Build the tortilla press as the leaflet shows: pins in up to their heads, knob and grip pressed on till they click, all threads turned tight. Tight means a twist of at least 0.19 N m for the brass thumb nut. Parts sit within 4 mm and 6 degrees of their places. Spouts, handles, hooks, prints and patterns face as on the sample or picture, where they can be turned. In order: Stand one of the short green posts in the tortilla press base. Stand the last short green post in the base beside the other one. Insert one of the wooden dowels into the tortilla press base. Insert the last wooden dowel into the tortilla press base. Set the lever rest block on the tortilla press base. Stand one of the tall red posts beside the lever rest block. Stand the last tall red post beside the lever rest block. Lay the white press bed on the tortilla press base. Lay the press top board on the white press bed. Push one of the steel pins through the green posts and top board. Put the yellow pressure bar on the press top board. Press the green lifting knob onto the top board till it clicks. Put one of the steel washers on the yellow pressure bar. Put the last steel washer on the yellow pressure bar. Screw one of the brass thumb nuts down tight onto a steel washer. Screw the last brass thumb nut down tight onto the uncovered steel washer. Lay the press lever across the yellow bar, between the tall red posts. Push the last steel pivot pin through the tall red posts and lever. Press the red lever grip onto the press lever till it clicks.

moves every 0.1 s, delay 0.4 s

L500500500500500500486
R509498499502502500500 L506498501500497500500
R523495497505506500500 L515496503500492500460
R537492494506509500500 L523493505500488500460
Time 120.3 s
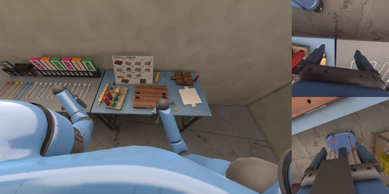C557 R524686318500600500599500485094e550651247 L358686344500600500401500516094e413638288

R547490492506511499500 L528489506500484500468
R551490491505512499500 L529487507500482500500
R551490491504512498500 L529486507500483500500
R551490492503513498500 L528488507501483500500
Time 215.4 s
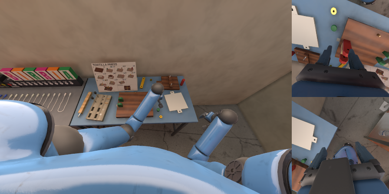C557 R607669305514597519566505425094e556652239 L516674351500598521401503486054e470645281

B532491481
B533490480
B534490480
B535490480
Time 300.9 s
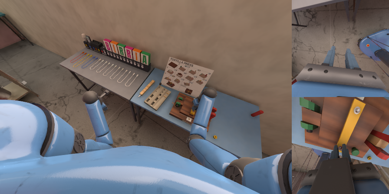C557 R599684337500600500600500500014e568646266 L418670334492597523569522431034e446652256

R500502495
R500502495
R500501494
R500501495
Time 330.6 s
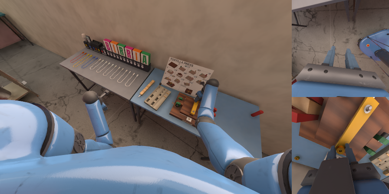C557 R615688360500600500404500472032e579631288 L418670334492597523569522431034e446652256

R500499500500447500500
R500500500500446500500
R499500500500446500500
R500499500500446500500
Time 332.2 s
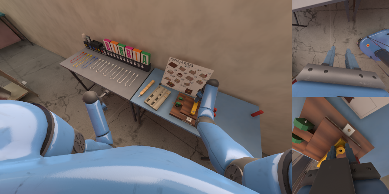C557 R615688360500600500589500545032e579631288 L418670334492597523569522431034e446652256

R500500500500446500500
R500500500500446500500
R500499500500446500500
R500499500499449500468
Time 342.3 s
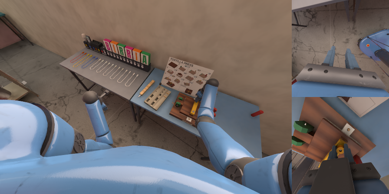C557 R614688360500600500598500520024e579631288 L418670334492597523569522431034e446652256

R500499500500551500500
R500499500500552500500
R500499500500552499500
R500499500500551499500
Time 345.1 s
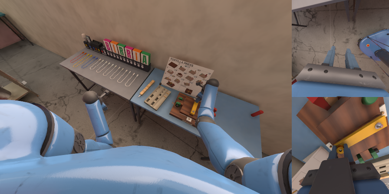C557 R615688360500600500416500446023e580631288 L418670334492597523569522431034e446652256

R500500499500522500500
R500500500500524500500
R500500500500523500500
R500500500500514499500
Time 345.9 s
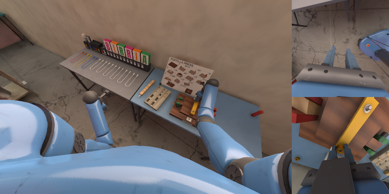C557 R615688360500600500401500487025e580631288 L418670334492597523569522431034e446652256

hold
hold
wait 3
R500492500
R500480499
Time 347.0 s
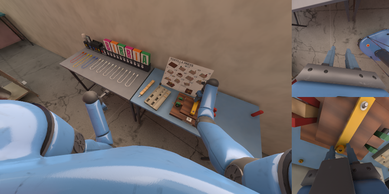C557 R614687360500600500400500491038e579631288 L418670334492597523569522431034e446652256

R508491491500483500500
R509493490500482501500
R509494490500482500500
R510495489499483500500
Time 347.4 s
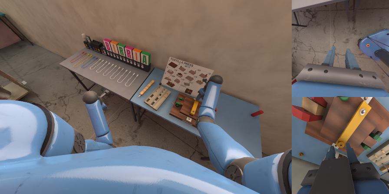C557 R615679359501600500403501477038e580631288 L418670334492597523569522431034e446652256

R510497488499483500500
R510498489500482500500
R510499488500482500500
R510499488500483500500
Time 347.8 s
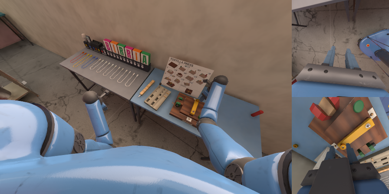C557 R619675355500600501412501452038e581632286 L418670334492597523569522431034e446652256

R510498489500483500500
R510498489500482500500
R510499489500482500500
R510500488499483500500
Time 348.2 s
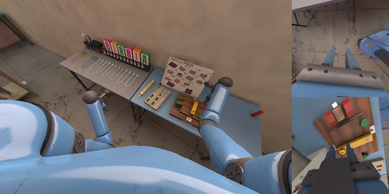C557 R624674350500600500429500430038e583633283 L418670334492597523569522431034e446652256

R509499488499483500500
R510499489500483500500
R510499489500482500500
R510498489500482500500
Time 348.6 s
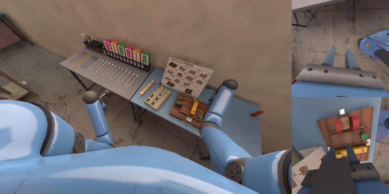C557 R628674345500600501451501413038e584635280 L418670334492597523569522431034e446652256

R510498488500483500500
R510499488500483500500
R510498489500482500500
R510497489500482500500
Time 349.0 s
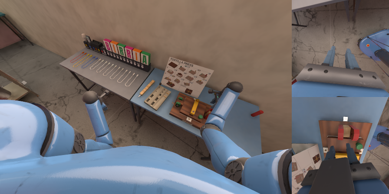C557 R633673340500600500476500403038e586635278 L418670334492597523569522431034e446652256

R509498490500484500500
R507498491499487500500
R504498494499492500500
R502499498500497500500
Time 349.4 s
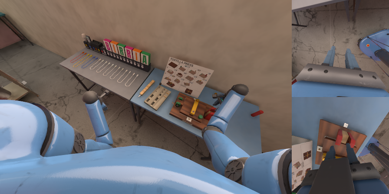C557 R637673335500600500499500400038e587636275 L418670334492597523569522431034e446652256

hold
hold
hold
B503497501
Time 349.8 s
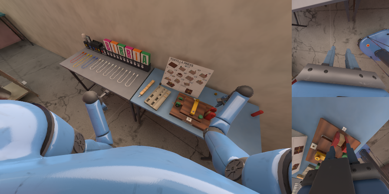C557 R640672331500600500523500403038e589636274 L418670334492597523569522431034e446652256

B507493503
B513488506
B518484508
B522479510
B526476512
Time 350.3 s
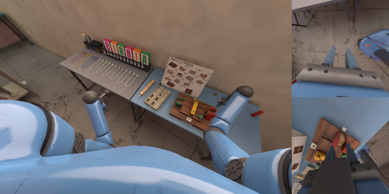C557 R641672331500600500523500403038e589636274 L418670334492597523569522431034e447652256

B530473514
B532471515
B534469516
B535468516
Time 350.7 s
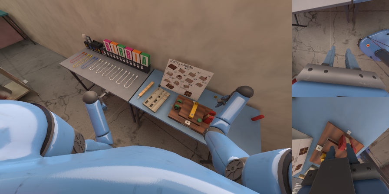C557 R641672331500600500523500403038e589636274 L418670334493597523569522431034e447652256

B536467516
B535467517
B534468516
B533470515
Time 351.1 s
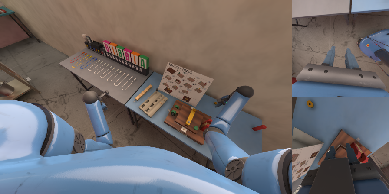C557 R641672331500600500523500403038e589636274 L418670334492597523569522431034e447652256

B531472514
B527475513
B522479511
B518483509
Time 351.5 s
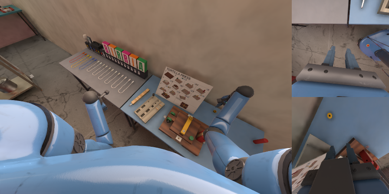C557 R640672331500600500523500403038e588636274 L418670334492597523569522431034e446652255

B514487506
B509491504
B504496502
hold
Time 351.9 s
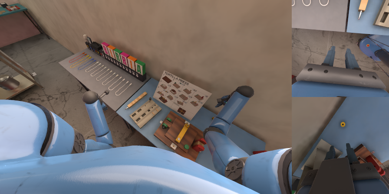C558 R640672331500600500523500403038e588636273 L418670334492597523569522431034e446652255

hold
R500502498500495500500
R502508497500489500500
R504513497500486500500
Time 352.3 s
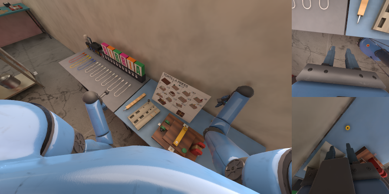C558 R640672331500600500523500403038e588636274 L418670334492597523569522431034e446652255

R505514496500484500500
R505513495500482500500
R504513495500482500500
R503513495500482500500
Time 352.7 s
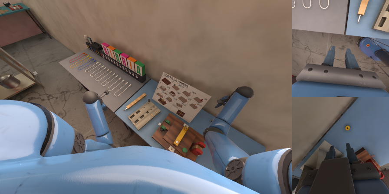C557 R641673330500600500531500405038e589636274 L418670334492597523569522431034e447652256

R503513495500482500500
R504513495500482500500
R505513495500483500500
R505514495500483500500
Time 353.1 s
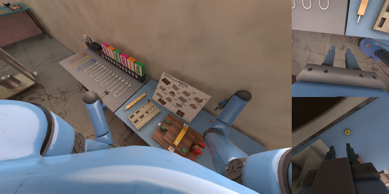C557 R643680328500600500555500416038e588637272 L418670334492597523569522431034e446652255

R504514495500482499500
R504513495500482499500
R504512495500482500500
R504513495500482500500
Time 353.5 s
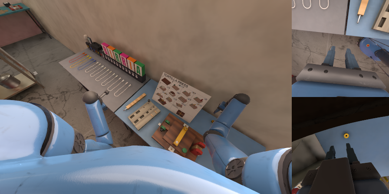C557 R645686326500600500576500435038e589638270 L418670334492597523569522431034e446652256

R504514496500483500500
R504514496500483500500
R504513496500482500500
R503514496500482500500
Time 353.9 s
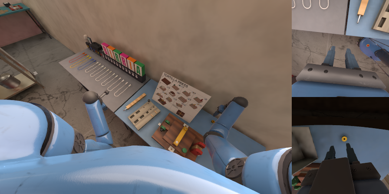C557 R647692324500600500591500458038e589638269 L418670334492597523569522431034e446652256

R503514497500482500500
R502514497500482500500
R502513498501483500500
R501512499500486500500
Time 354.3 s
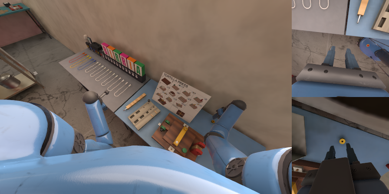C557 R648699322500600500599500485038e589639268 L418670334492597523569522431034e446652256

R500509500500489499500
R500505500500493499500
R500501499500498500500
R500499500
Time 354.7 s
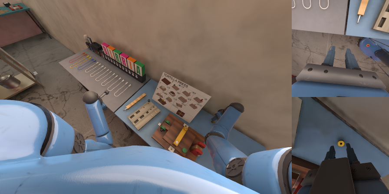C557 R649705321500600500599500512038e590638268 L418670334492597523569522431034e446652256

hold
hold
hold
R500500500
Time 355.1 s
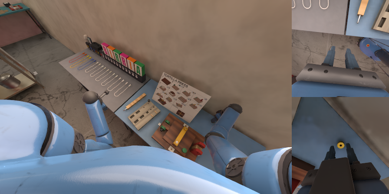C557 R650708321500600500597500523038e590638268 L418670334492597523569522431034e446652256

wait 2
R501512500
R502523499
R501521499
R500514500
R500506500
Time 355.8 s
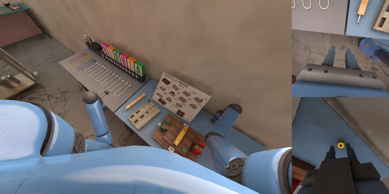C557 R650708321500600500597499523038e590638268 L418670334492597523569522431034e446652256

R500501500
hold
R500501500500500500462
hold
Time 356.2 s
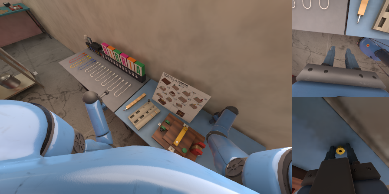C557 R650716321500600500597500523038e592637269 L418670334492597523569522431034e446652256

hold
hold
hold
hold
hold
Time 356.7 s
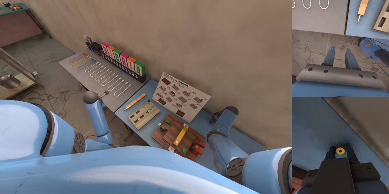C557 R650716321500600500597500523038e592637270 L418670334492597523569522431034e446652256

hold
R501496500
R498490499
R486481492500496500500
R473474484500492500500
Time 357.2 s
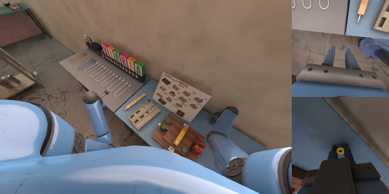C557 R650716321500600500597500523025e592637270 L418670334492597523569522431034e447652256

R462475478500491500500
R456480474500491500500
R454485473500491501500
R453486474499491501500
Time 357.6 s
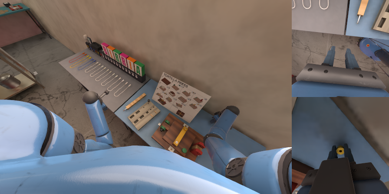C557 R646710318500600500596499527024e588640266 L418670334492597523569522431034e446652255

R454486475499491501500
R454486475499490501500
R453485475500491500500
R452484475500491500500
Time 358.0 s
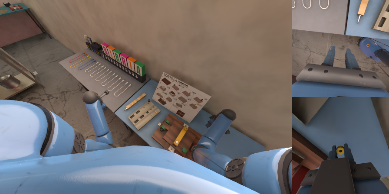C557 R627702308501600501592499540024e572649253 L418670334492597523569522431034e447652256

R452484476500491501500
R452484477499491501500
R452484479499492501500
R452484481500492501500
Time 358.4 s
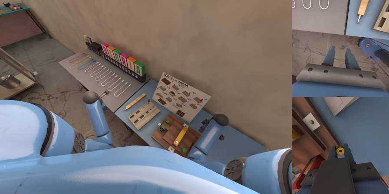C557 R606695296501600501585499552024e556652238 L418670334492597523569522431034e446652255

R452485481501492500500
R451485482502492500500
R449487485501492501500
R449491487500492501500
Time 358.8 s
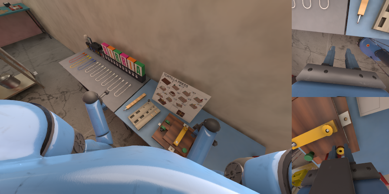C557 R585688287501600500578499563024e546651223 L418670334492597523569522431034e446652256

R459501490499493501500
R471510493498495501500
R484509497499497501500
hold
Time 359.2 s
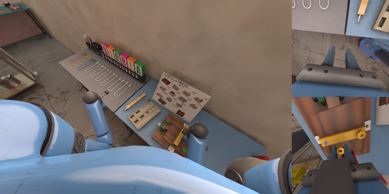C557 R563682280501600502570498572024e546646205 L418670334492597523569522431034e447652256

hold
hold
R500500500
R502501498
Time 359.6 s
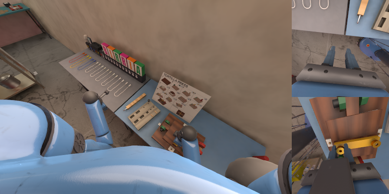C557 R552684277501600501565499576024e556644199 L418670334492597523569522431034e446652256

R503501497
R503501496499501500500
R503501495
R502502496
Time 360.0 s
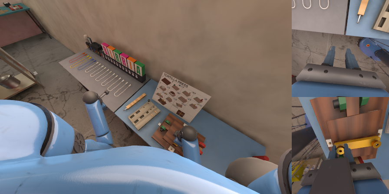C557 R552684277501600501565499576024e556644199 L418670334492597523569522431034e446652256

hold
R501501500
R501501501
R500502501
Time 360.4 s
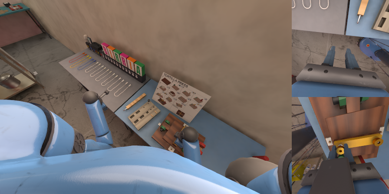C557 R554685275500600500565500576024e554644197 L418670334492597523569522431034e446652256

R500502500
R500503500
R500505500
R500505500
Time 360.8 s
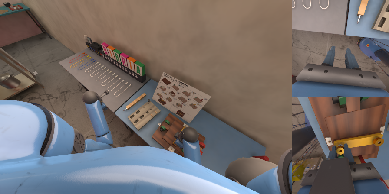C557 R554686275500600500565500576024e554643197 L418670334492597523569522431034e446652256

R500505500
R500500500
hold
hold
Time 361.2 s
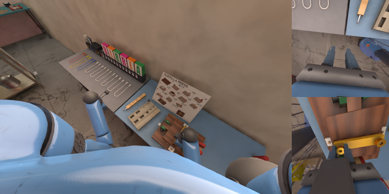C557 R554688275501600500565500576025e554643197 L418670334492597523569522431034e446652256

hold
hold
hold
R500500501500523500500
R500500501500546500500
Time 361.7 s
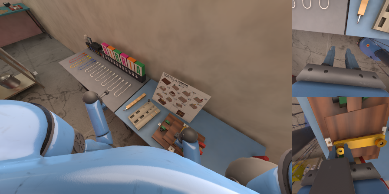C557 R554688275500600500565500576024e554643196 L418670334492597523569522431034e446652256

R500500501501553500500
R500500500501553500500
R500500500501553500500
R500500500500553500500
R499499500500554500500
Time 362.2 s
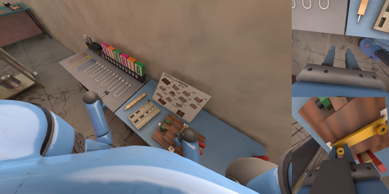C557 R554688275500600500592500540024e554643197 L418670334492597523569522431034e446652256

R499499500501554500500
R500499501501553500500
R500499501500553500500
R500499501500554500500
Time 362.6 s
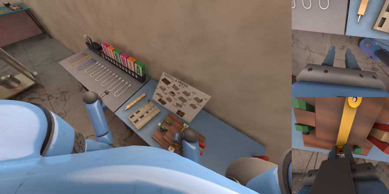C557 R554688275500600500592500460024e554643196 L418670334492597523569522431034e446652256

R500499501500554500500
R500499501500554499500
R500499501501553499500
R500499501501553500500
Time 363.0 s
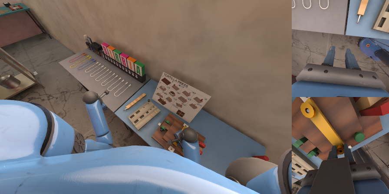C557 R554688275500600500533500406024e554643197 L418670334492597523569522431034e446652256

R500499502501554500500
R500499502501554500500
R500499502501550500510
R500499502501536500507
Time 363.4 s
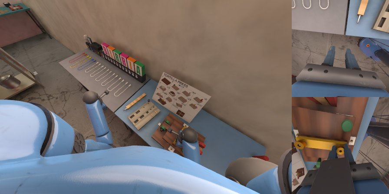C557 R554688275500600500454500411024e554643196 L418670334492597523569522431034e446652256

R500499502500520500500
R500499502500509499500
hold
hold
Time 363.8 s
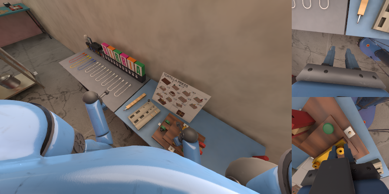C557 R554688275500600500405500469024e554643197 L418670334492597523569522431034e446652256

R500500499
hold
hold
hold
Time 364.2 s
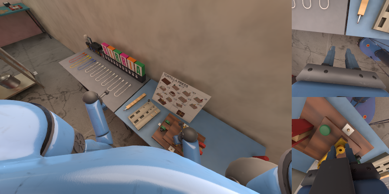C557 R554688275501600499402500481031e554643197 L418670334492597523569522431034e446652255

R500500500500477500500
R500500500500454501500
R500500500500447501500
R500499500500446500500
R500499499500446500500
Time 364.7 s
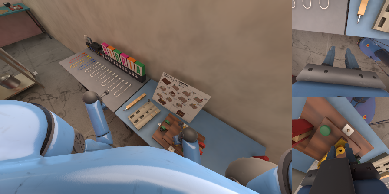C557 R554688275501600500402500481031e554643197 L418670334492597523569522431034e446652256

R500500500500446500500
R500500500500446500500
R500500500499446500500
R500500500499446500500
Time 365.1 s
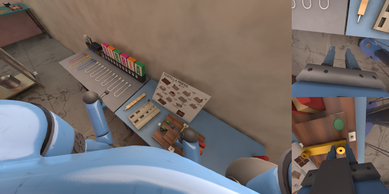C557 R554688275500600500442500418031e554643196 L418670334492597523569522431034e446652256

R500500500500447500500
R500500500500447500500
R500499500500446500500
R500499500500446500500
